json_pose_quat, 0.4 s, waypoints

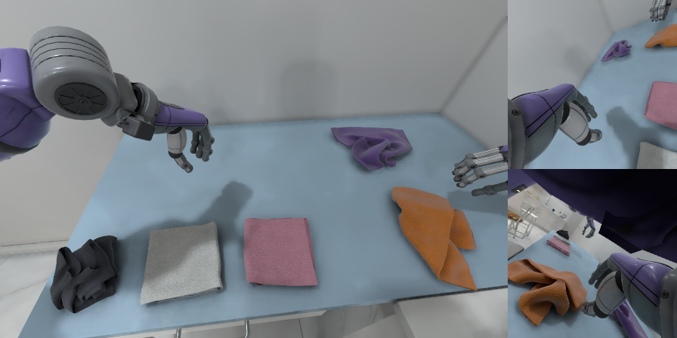R 429 -508 909, 16 45 -88, 27 84 47, 36, tips 15 21 124, 21 72 125, 4 73 125, -13 73 122. L 493 75 982, 0 0 -100, -77 64 0, 24, tips 15 -28 125, 21 -66 126, 4 -67 125, -13 -67 121. Base. Head -6 46. Camera 180 -8 1270, 69 -7 -72, -10 -100 0
{"right": {"position": [0.429, -0.508, 0.909], "rotation": [0.045, 0.153, 0.957, 0.241], "gripper": 0.036, "thumb": [0.015, 0.021, 0.124], "index": [0.021, 0.072, 0.125], "middle": [0.004, 0.073, 0.125], "ring": [-0.013, 0.073, 0.122]}, "left": {"position": [0.493, 0.075, 0.982], "rotation": [0.001, 0.422, -0.907, 0.000], "gripper": 0.024, "thumb": [0.015, -0.028, 0.125], "index": [0.021, -0.066, 0.126], "middle": [0.004, -0.067, 0.125], "ring": [-0.013, -0.067, 0.121]}, "base": [0.000, 0.000, 0.000], "head": [-0.098, 0.801]}

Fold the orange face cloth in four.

{"right": {"position": [0.437, -0.483, 0.861], "rotation": [0.042, 0.152, 0.958, 0.238]}, "left": {"position": [0.492, 0.075, 0.982], "gripper": 0.023, "middle": [0.004, -0.066, 0.125]}, "head": [-0.100, 0.801]}
